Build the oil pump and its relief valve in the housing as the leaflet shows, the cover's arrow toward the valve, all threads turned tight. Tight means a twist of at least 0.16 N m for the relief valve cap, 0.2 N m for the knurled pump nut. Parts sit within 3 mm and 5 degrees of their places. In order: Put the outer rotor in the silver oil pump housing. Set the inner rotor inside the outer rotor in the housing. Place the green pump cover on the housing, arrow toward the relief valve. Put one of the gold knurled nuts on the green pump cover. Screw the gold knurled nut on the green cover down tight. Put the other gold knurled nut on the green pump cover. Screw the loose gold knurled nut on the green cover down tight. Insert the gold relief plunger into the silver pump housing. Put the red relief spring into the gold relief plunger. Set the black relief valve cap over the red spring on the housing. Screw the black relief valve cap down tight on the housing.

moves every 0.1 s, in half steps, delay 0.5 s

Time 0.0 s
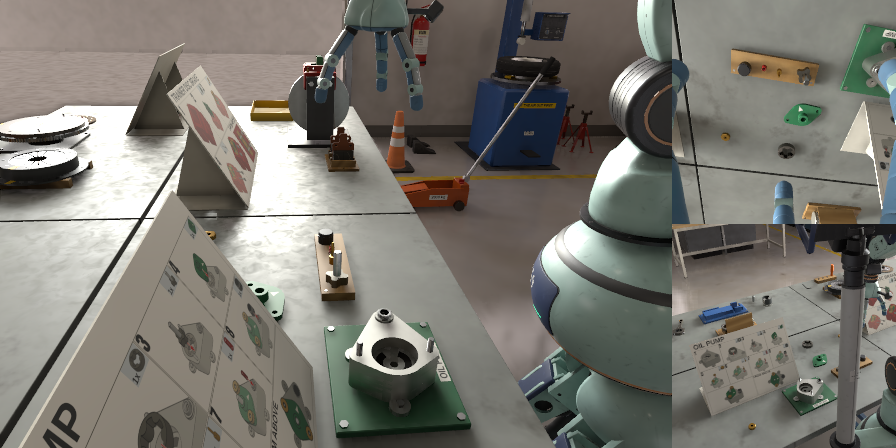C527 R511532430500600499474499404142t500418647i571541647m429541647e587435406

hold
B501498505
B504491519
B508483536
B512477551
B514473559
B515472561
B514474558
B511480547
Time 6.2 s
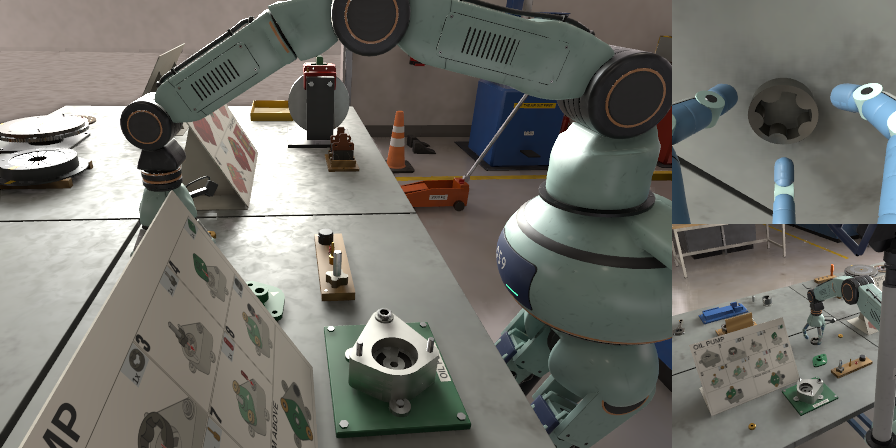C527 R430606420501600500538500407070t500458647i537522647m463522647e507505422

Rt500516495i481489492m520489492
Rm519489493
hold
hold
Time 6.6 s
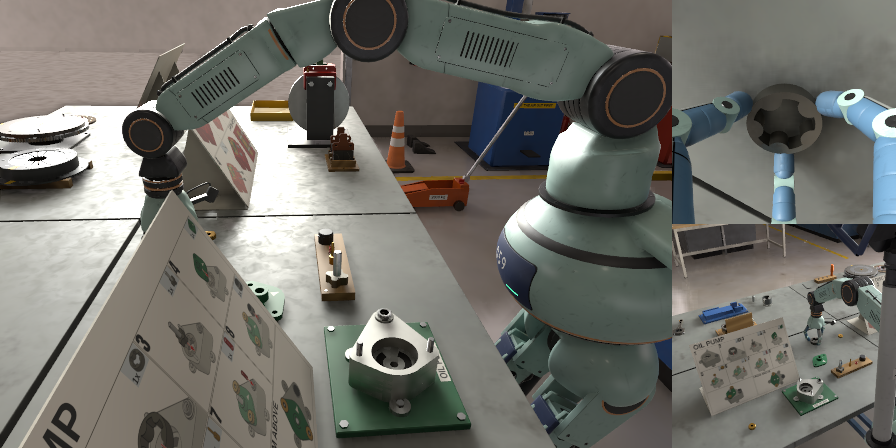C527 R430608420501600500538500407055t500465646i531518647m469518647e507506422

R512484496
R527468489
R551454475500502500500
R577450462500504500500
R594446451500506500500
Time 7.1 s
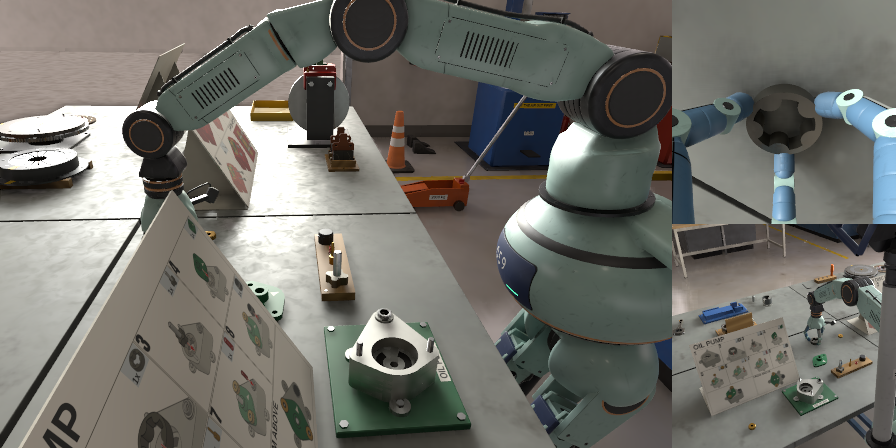C527 R430608420501600500538500407052t500466646i530517646m470517646e507506422

R599450444500508500500
R601454437499508498500
R603458433500508497500
R602462432500510497500
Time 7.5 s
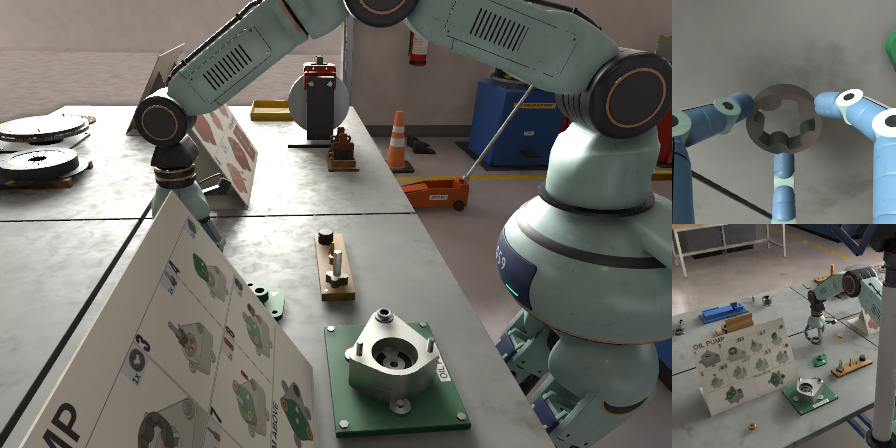C527 R441599415500600500536500407052t500466646i530517646m470517646e513488419

R602466429500510497500
R602472426499510498500
R598476424499510498500
R591482428499510498500
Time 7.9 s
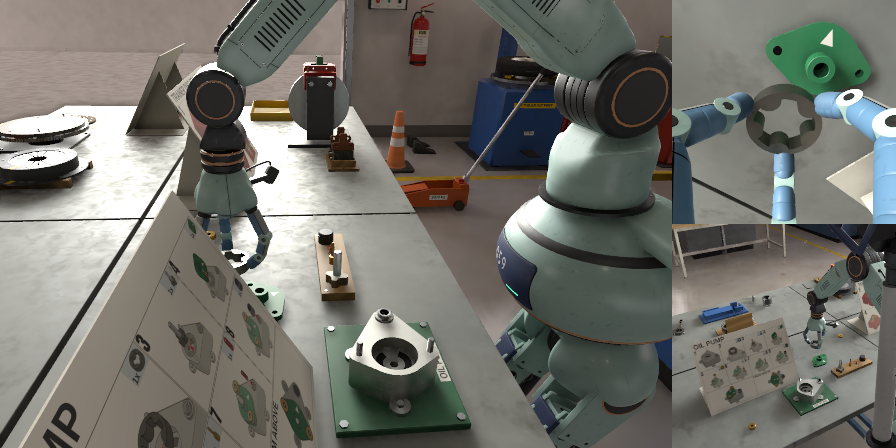C527 R460591404499600500531500405052t500466646i530517646m470517646e523472414

R583488434500510497500
R585492430500510497500
R587498426499510498500
R584510426499512498500
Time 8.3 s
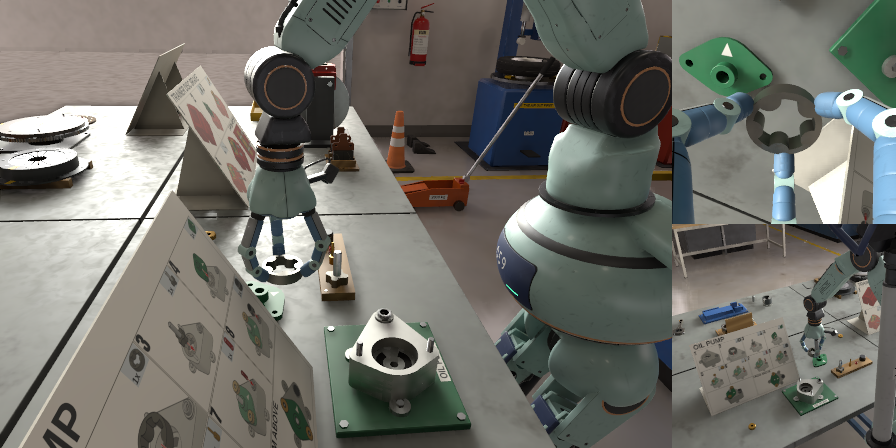C527 R485583386499600500523501403052t500466646i530517646m470517646e540456406

R576520429499512498500i481490493m518488492
R553526450499508498500
R529528472
R511518488
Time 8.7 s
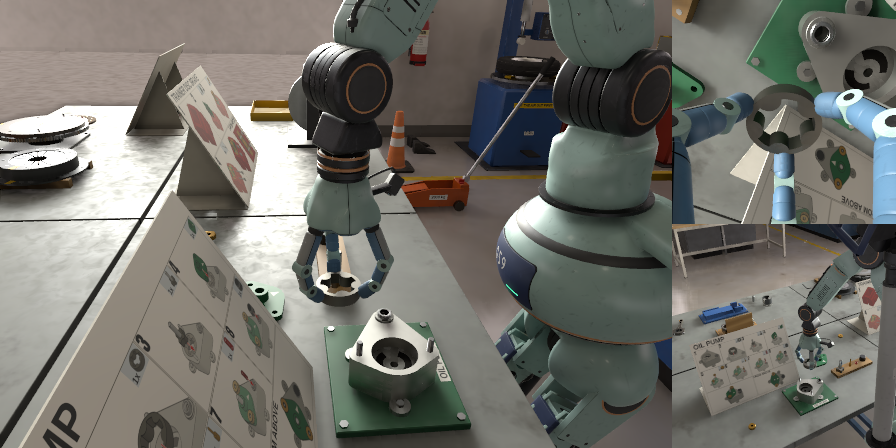C527 R502582373500600501516501401052t500466646i530517646m470517646e547452402

hold
hold
hold
hold
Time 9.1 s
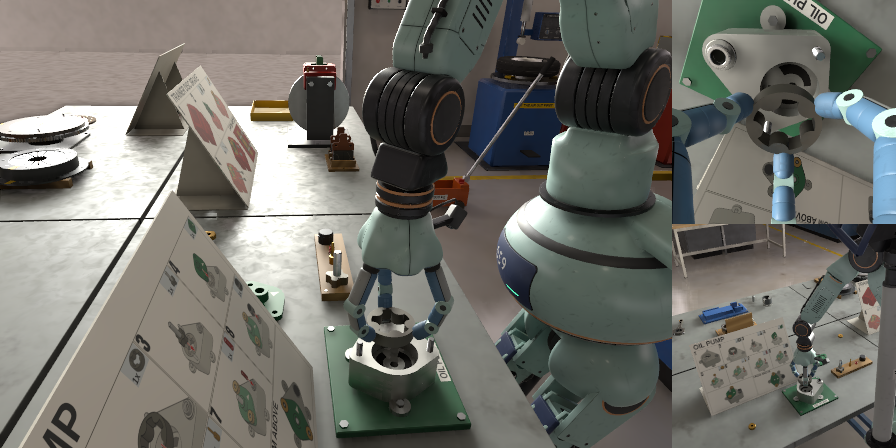C527 R516587360500600501509501400052t500466646i529517646m470517646e551452393

R500510503495502507500
R502520506492502512500
R503520508492502512500
R504518505493502508500
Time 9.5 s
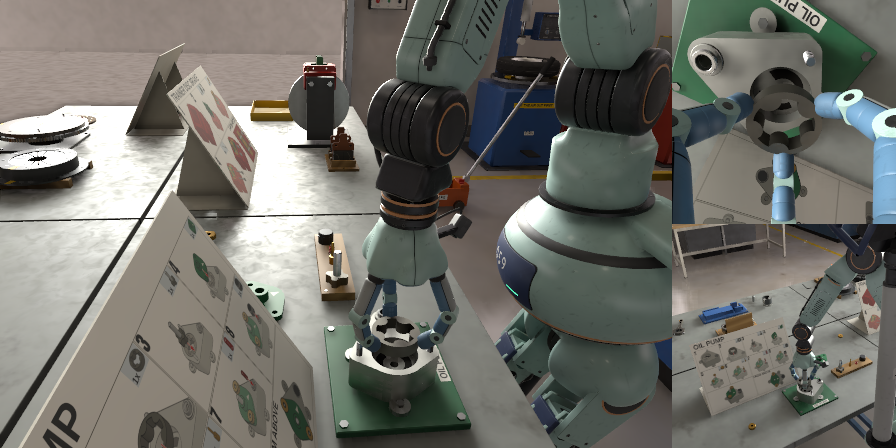C527 R517588359500600501509501400052t500466646i529517646m470517646e550453392

R502514503
R500510500498500501500
R500504500
R501502502
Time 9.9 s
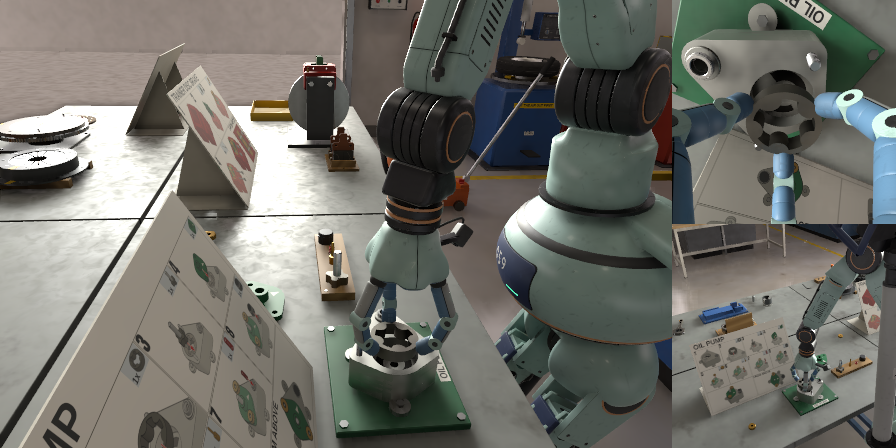C527 R517591360495600497508497400052t500466646i529517646m470517646e550453392

R504500502
R505500503
R505500503502500499500
R504500502503500498500
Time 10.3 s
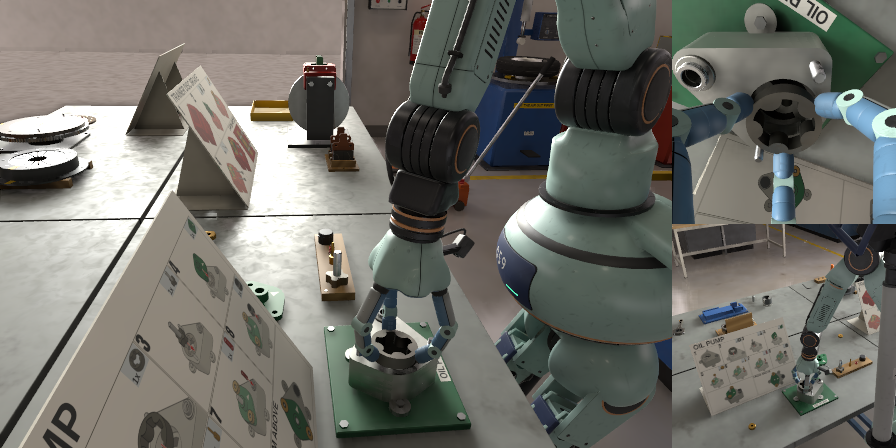C527 R517594360492600494508495400052t500466646i529517646m470517646e549454392

R500500500505500493500
R500500500505500491500i483489493
R499502498505500491500
R499502498507500492500
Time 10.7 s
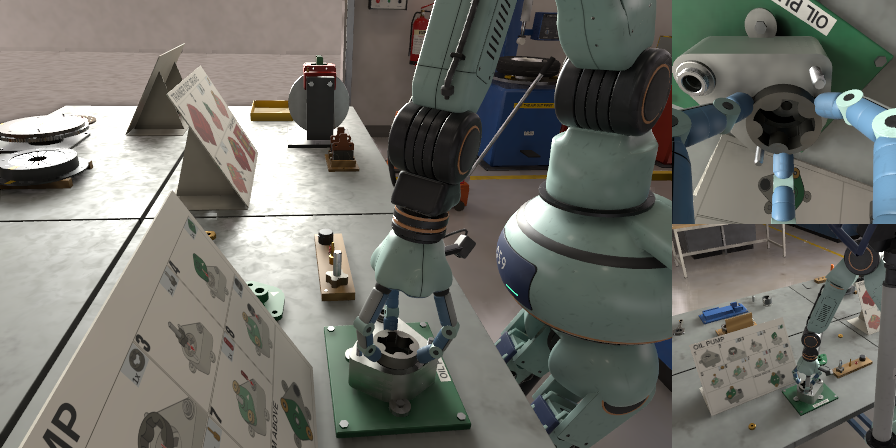C527 R518594361492600494508495400052t500466646i529517646m470517646e549454392

hold
R499500498502500499500
R499500498
R499500498
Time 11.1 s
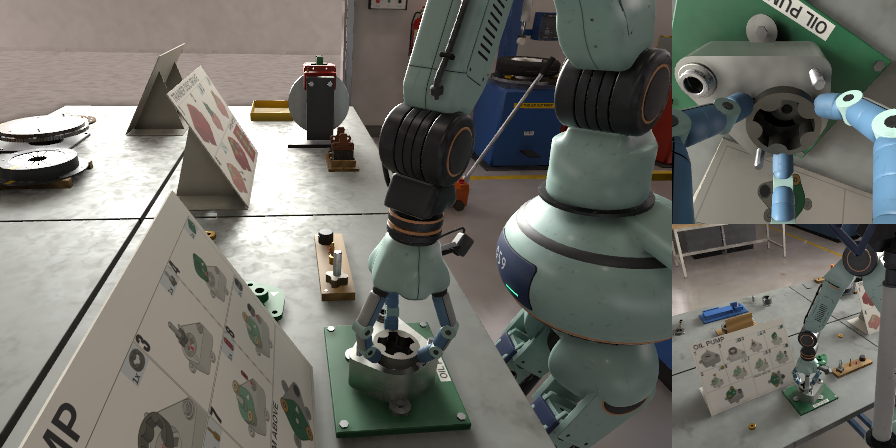C527 R518594361498600498507499400052t500466646i529517646m470517646e548455391

hold
Rm519490493
hold
hold
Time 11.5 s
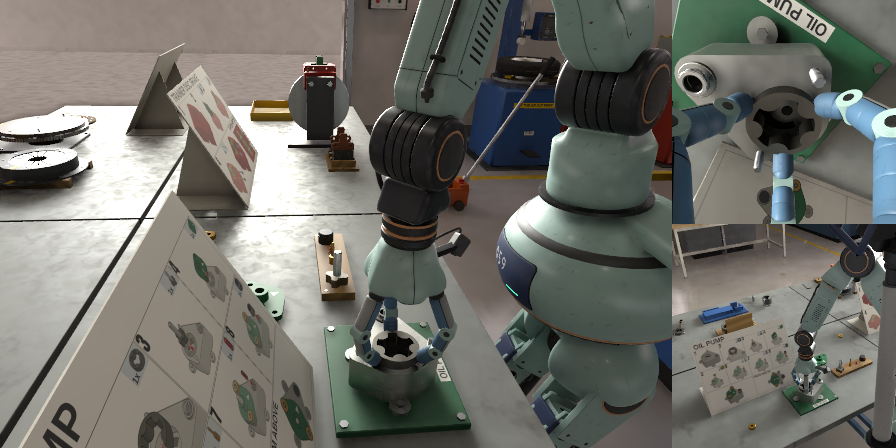C527 R517595361500600500507500400052t500466646i529517646m470517646e547456390

R499500498t500508498i491495497m510494497
Rt500499500i499500500m500499500
Rt500498500i501501500m498501500
Rt500497500i503502500m496502500
Rt500495500i506504500m495504500
Rt500495500
hold
Ri502502501m498501501
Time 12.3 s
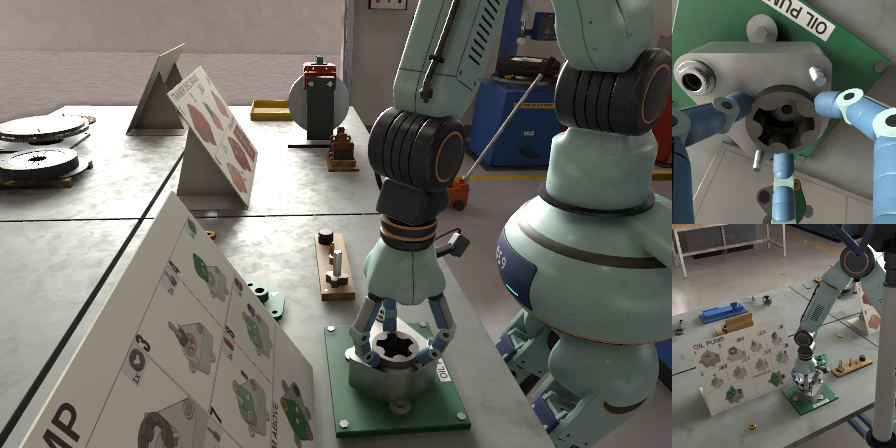C527 R517595361500600500507500400055t500464646i531517646m469517646e547456390

Ri501501501
hold
hold
R498474507
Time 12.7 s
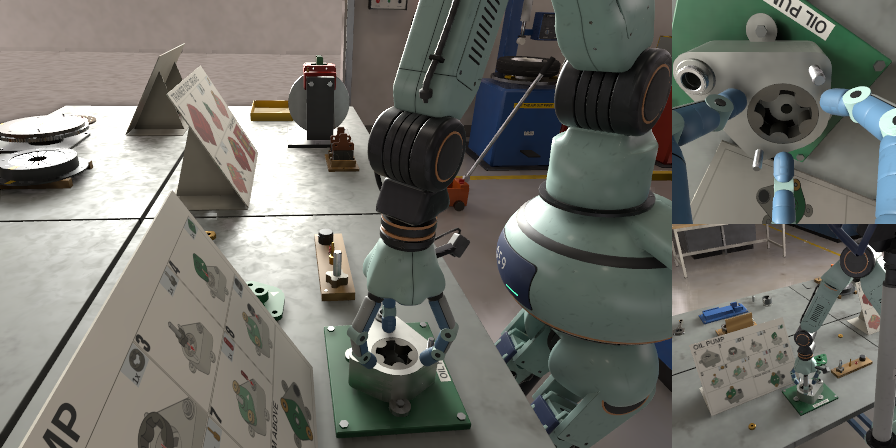C527 R517595360500600500507500400066t500459646i536520646m465521646e547456390

R495448519500502500500t500505500i495497500m505497500
R484438551500506500500t500512500i490494500m511494500
R471444582500506500500i489494500m511494500
R464456605502506499500t500511500i490494500m510494500
R460474616502508499500t500504499i494497498m506496498
R461490621500508500500t500503500i496498500m503498500
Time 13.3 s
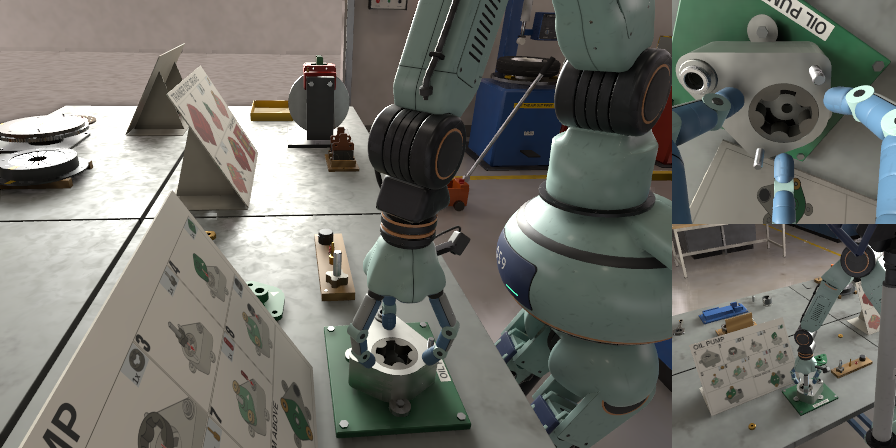C527 R517591361500600500507500400068t500458646i536521647m464521647e550452394

R459500622500506500500t500504499i494497498m506496498
R461512615503506500500t500510497i488493495m513493495
R464522605503508500500t500502500i498498499m503498499
R475532574t500497502i505502502m495503502
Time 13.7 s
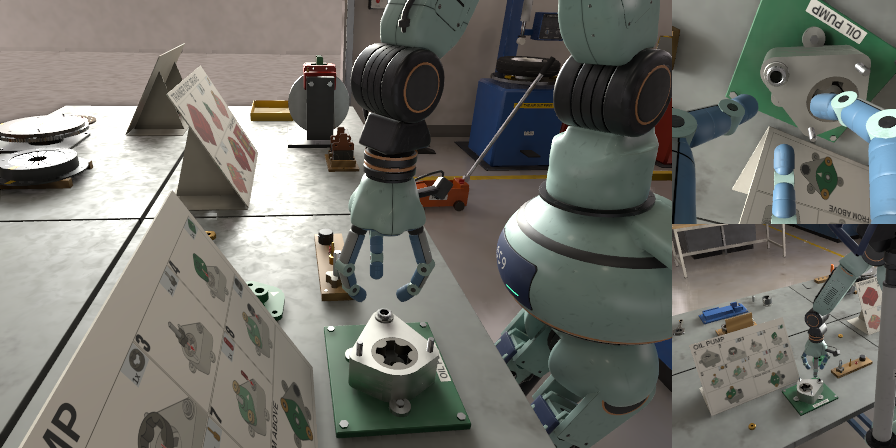C527 R511580380500600500502500400040t500472646i524514647m476514647e554446407

R489536537501504502500
R495524517
hold
hold
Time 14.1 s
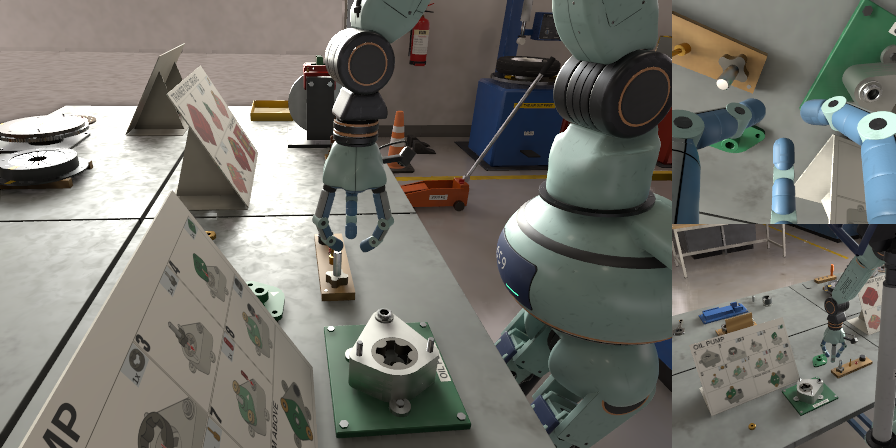C527 R502581406501600499497499400021t500479644i515509643m485509643e550447417

hold
R500514500
R498528501503498500500
R498534501
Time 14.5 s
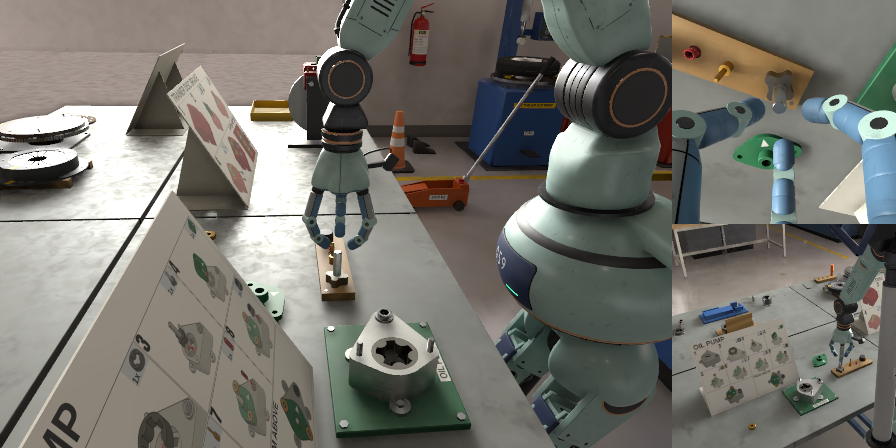C527 R500586414500600499494499400034t500475647i522512646m479512646e545450419

R498534501t500506500i496498501m505497501
R501532502t500513500i490495501m510494501
R500528500i490494500m511494500
R500516500t500503499i496498498m505497498
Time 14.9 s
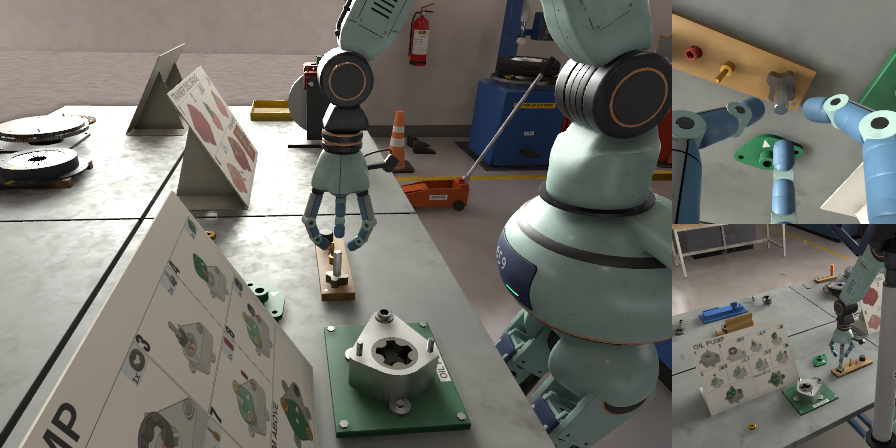C527 R500587414500600499494499400035t500475647i522512646m478513646e544451419

Rt500507496i490494494m510494494
Rt500513493i485491491m515491490
Rt500511495i488493494m513493493
hold
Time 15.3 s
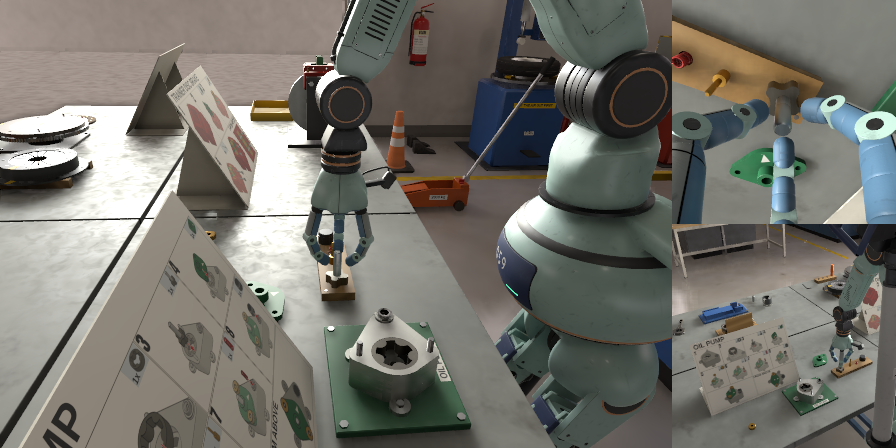C527 R500596414500600501495501400020t500483647i517510647m484509648e538456418

Ri489494494m512493493
Ri488493493m513492492
Rt500510495
Rt500511495i487493493m514492492
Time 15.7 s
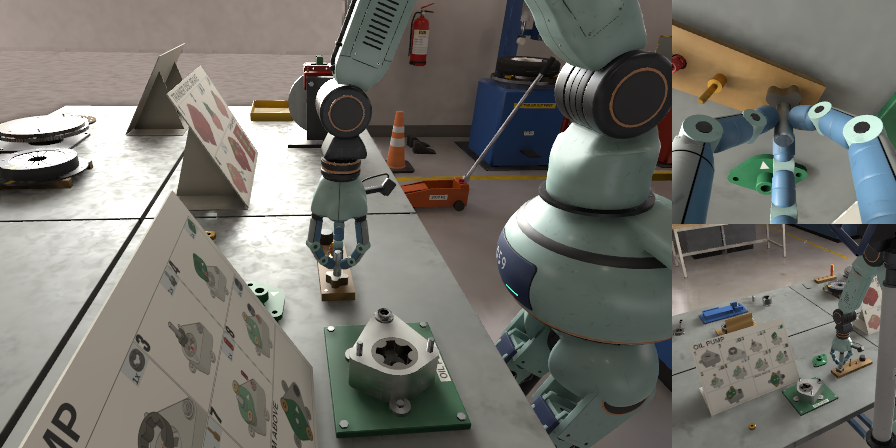C527 R499597414500600501495501400009t500488645i511506645m489506645e537456418

R500492500i487493492
R500484500t500511494i486493492m514492491
R500478500m515491491
R500472500t500512493i486492491m515491490
R500466500i485491490m516490489
R501462494500496500500t500513493i483490489m518490488
R507456477500478500500
R515450452500460500500
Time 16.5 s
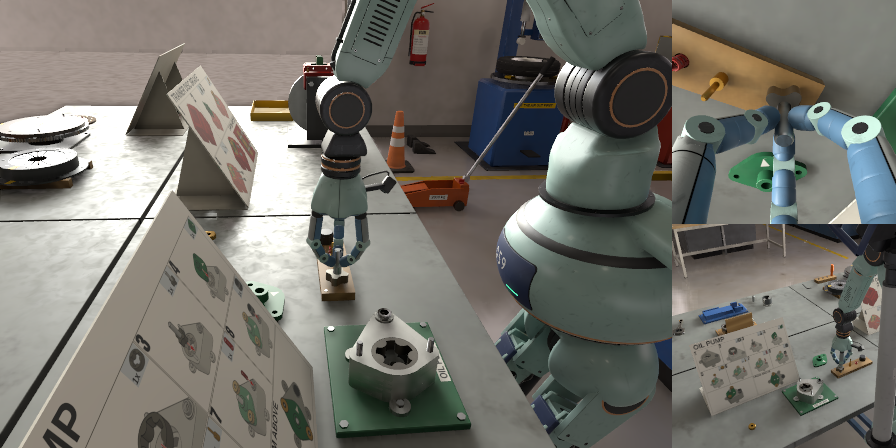C527 R500595414500600501495501400009t500488646i511506645m489506645e539454418

R526456423500450497500
R531466404500444497500
R534474391499440498500
R537482389499442498500
